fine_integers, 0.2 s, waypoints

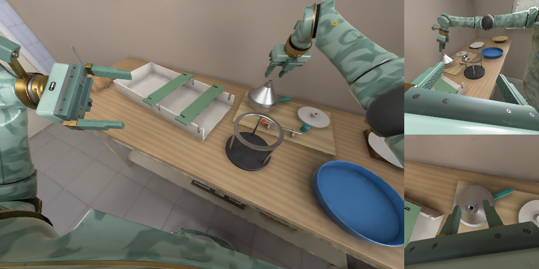R 747 -138 169, 43 9 -90, 21 -98 0, 46. L 353 243 274, 32 -93 -17, -91 -25 -34, 110. Base. Camera 162 18 459, 59 15 -79, 24 -97 0
74732,-13795,16901,-29980,-3127,-6883,4595,35254,24260,27378,14397,-14705,15633,11000,0,0,0

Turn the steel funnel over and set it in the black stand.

74764,-13685,16037,-29977,-3124,-6878,4597,35255,24256,27378,14394,-14711,15637,11000,9,16,0
